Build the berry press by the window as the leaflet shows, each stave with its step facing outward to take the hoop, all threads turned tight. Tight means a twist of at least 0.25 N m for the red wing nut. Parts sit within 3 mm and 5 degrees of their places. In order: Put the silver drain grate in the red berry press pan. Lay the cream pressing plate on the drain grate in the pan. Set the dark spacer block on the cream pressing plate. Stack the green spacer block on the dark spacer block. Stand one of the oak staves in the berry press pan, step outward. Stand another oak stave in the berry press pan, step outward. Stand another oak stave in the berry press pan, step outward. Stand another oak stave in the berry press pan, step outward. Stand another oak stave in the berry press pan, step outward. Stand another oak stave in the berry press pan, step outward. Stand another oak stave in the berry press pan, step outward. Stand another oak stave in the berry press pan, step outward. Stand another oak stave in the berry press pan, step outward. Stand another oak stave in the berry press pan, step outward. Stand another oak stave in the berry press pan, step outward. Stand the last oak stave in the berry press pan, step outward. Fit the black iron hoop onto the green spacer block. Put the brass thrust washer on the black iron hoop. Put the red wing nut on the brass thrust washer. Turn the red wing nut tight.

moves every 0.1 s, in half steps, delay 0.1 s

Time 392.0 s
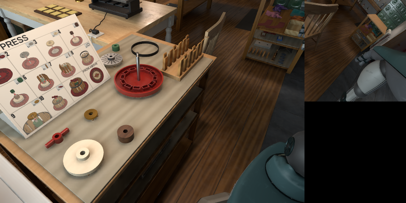C544 R644590427499600500542500591096t515488623i521606624m504606625e600519320

hold
B505500495
B518500484
B534499469
R498502504 B547498457
B551498454
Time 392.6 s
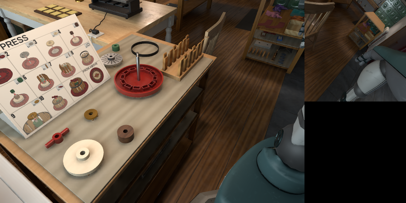C544 R646590431499600501548500588096t515488623i521606624m504606625e596519326

B548498458
B537499467
B521499481
R500498498
hold
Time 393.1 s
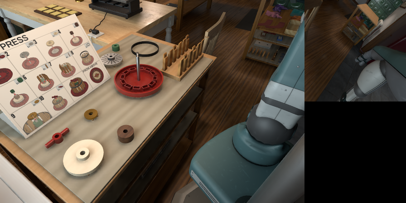C544 R649590441500600500558500582096t515488623i521606624m504606625e586519343

hold
hold
hold
hold
hold
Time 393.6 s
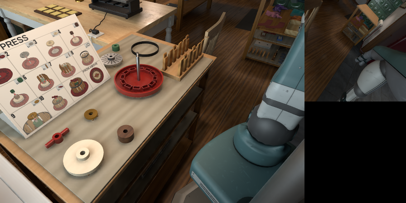C544 R648590440500600501558500582096t515488623i521606624m504606625e586519343

R496500502
R481500507502498502500
R461500513504496502500
R430500523506494504500
R403500531508492507500
R391500538509490509500
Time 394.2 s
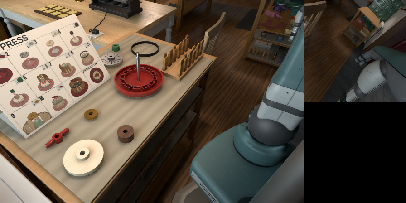C544 R641590443498600503555499583096t515488623i521606624m504606625e584519341

R385500540509490511500
R383500541509490513500
R381500541509490513500
R379500541509488513500
R379500539507488513500
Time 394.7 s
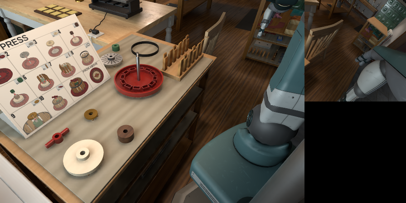C544 R612590453488599510548497588096t515488623i521606624m504606625e582518339

R379504537507488515500
R379510535507490515500
R377514531507490515500
R376518527505488514500
R376522525505488514500
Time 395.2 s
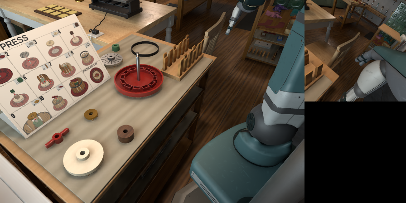C544 R582592462476596514539496592096t515488623i521606624m504606625e581519342

R376524523505488514500
R378526519503488514500
R378526519503488514500
R378528519503488514500
R378526519503488512500
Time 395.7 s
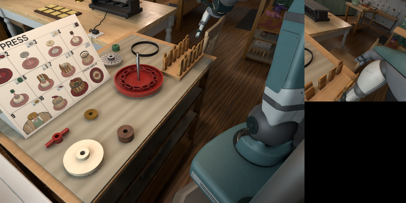C544 R551598468464592514530497595096t515488623i521606624m504606625e578520350

R378526519503490512500
R378526519501490512500
R378528519501490512500
R379530515501490512500
R379530511501490512500
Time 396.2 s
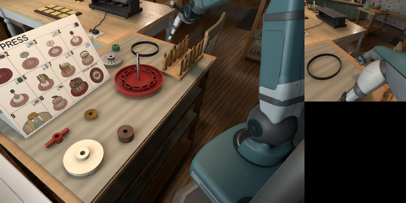C544 R517605473452587511520499598096t515488623i521606624m504606625e567525365

R379532507501490510500
R379534505501490510500
R382536501501490510500
R382536497501490510500
R382536495501490510500
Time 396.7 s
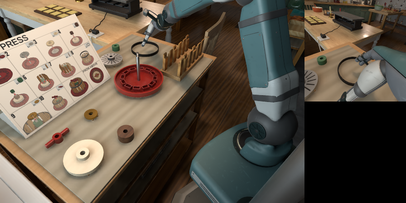C544 R486614474444583506510500599096t515488623i521606624m504606625e554534376

R382536495501490510500
R382536495501490510500
R384536495501490510500
R394536496499492508500
R426536498500494506500
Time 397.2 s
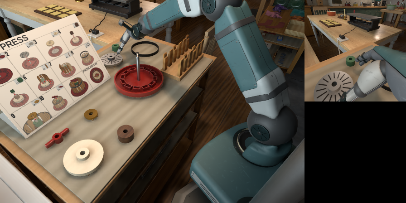C544 R456623473437578501501500600096t515488623i521606624m504606625e539547383

R462534499
R486520499
R496508500
hold
hold
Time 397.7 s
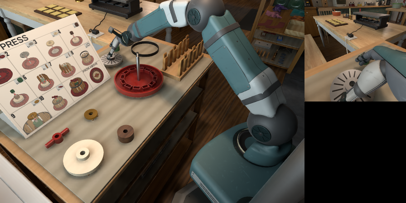C544 R448628473436577499499500600096t515488623i521606624m504606625e536551385

Rm500499500
Ri498500500m500485500
Ri496500500m500453485
Ri495500500m501445465
Rm502458453
Ri498500500m502482464
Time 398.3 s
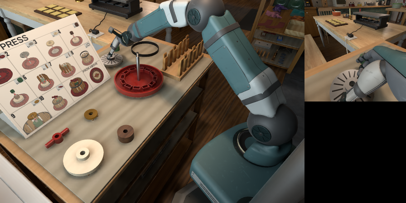C544 R448628473436577499499500600077t515488623i517605624m505554602e536551385

hold
hold
Rm500499498
R500506498t500511501i500489501
R502520496
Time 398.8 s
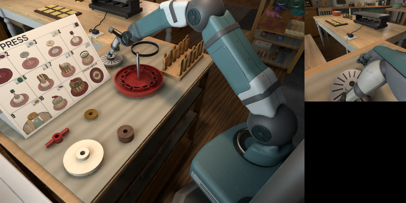C544 R448629473436577499499500600068t515490624i516602625m506543575e536551385

R504530496t500514501i500486501
R504532498t500512500i500487500
R502522498t500513500i500487500
R500510500t500504500i500497500
Rt500516499i500486499m500500498
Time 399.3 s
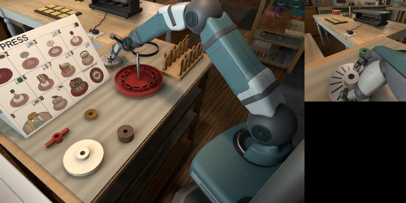C544 R448635472436577499499500600039t515509624i516583625m506543574e535553386

R500500500t500503500i500495500m500501500
Rt501517498i501482497m500500498
Rt500502500i500496500m500500501
Rt500502500
Ri499502501
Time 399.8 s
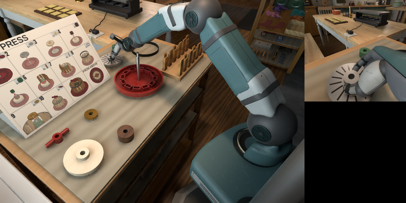C544 R448635472436577499499500600023t515520624i516572625m506543574e535553386

Rt500504500i500496500m500500499
Rt501510499i501491499m500500497
Rt500504500i500496500m500500501
Rt500501500i500499500m500500501
Rt500506499i500495499m500501500
Rt500511498i501490498m500500497
Rm500500497
Rt500512498i501489498m500500497
Rm500500497
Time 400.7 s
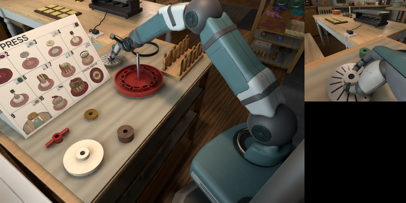C544 R448635472436577499499500600019t515523624i516569625m506543571e535553386

Ri501489497m500500497
Rm500500497
hold
R500490500m500500497
R502470498
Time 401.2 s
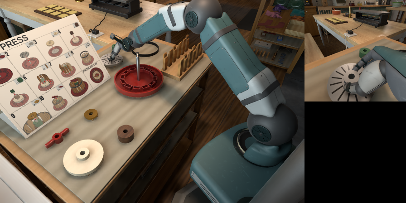C544 R448635472436577499499500600019t515523624i515569625m506544567e535553386

R511440487
R528416468t503512498m500501498
R544402453
R550398446
R552400442
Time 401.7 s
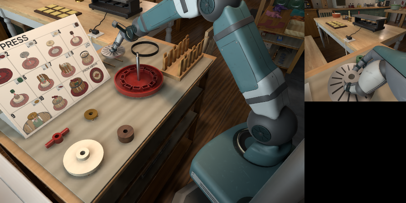C544 R456614464436576500499500600019t515523624i515569625m506545563e545537375

R553400440
R555404436
R559412432
R566428425
R571450415
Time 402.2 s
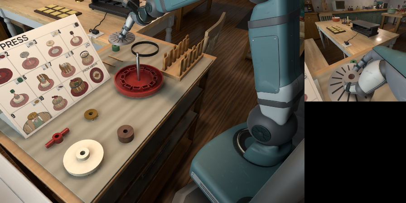C544 R472591447436576500500500600019t515523624i515569625m506545563e562523355

R573478409
R569506409500498500500
R552528428
R527540458
R507534484
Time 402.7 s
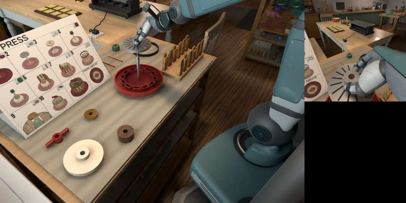C544 R487593428435576500499499600019t515523624i515569625m506545563e576519339

R498518496
hold
hold
hold
R500506500
R500514500
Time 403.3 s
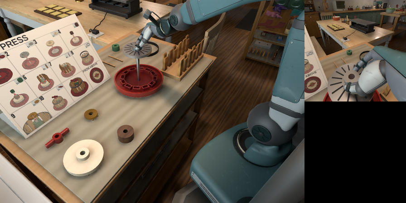C544 R487596427435576499499500600019t515523624i515569625m506545563e575519340

R500520500
R500524500
R500534500
R500546500
R500560500
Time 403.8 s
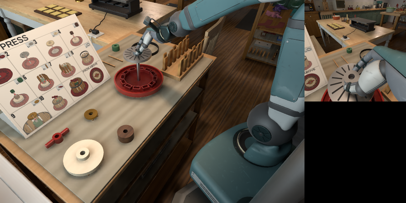C544 R486602427436576499499500600019t515523624i515569625m506545563e573519342

R500568500500500500500
R502574498
R502574498
R502574500
R500568500
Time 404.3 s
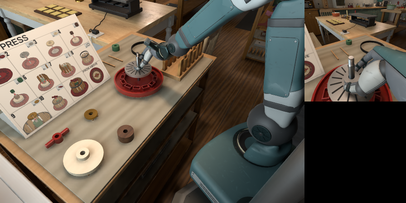C544 R486622427436576499499500600019t515523624i515569625m506545563e563522353

R502552500
R502532500
R502514500
hold
hold
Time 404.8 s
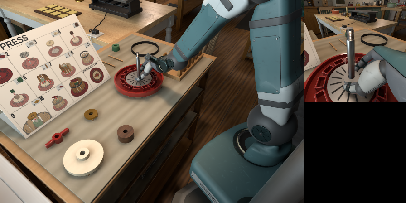C544 R486632427436576499499500600019t516523625i515569625m506545563e559525358

R500500500t500506499i501494499
Rt499500500i500499500
Rt500498500i500502500
Rt500496500i500504500
Rt500491500i500509500m500499503
Rm500500506
Rt500495500m500498507
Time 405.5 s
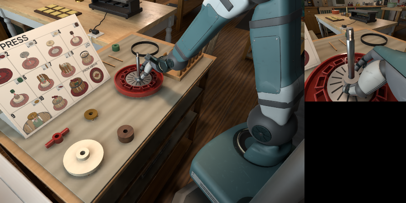C544 R486632427436576499499500600031t515515625i515578625m506544566e559525358

Rt500499500m500500506
Rm500500505
hold
Rm500500502
Rm500500501
Rm500500501
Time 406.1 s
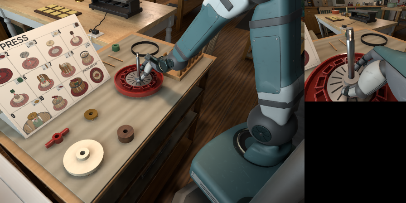C544 R486632427436576499499500600033t515514625i515579625m506544574e559525358

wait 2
R502480500t500494500i500506500
R508460501502500498500
R538442501508500497500
R568434501513502493500
R583426494517500491500
